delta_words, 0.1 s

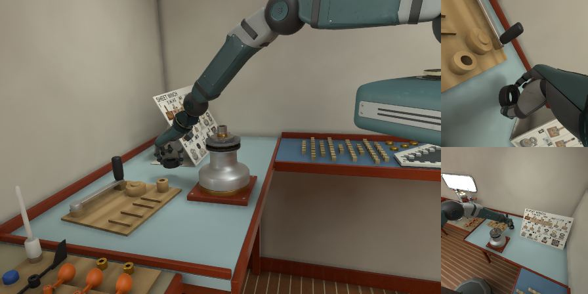R -183 344 957, 5 96 27, -98 0 20, 32, tips 15 15 124, 16 80 125, 6 44 64. Base. Camera 408, -1 30 95, 100 4 0

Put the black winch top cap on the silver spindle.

R right 34 up 50 near 20 tipaway 0 close 15t501511499i501489499m500500499 B500500500
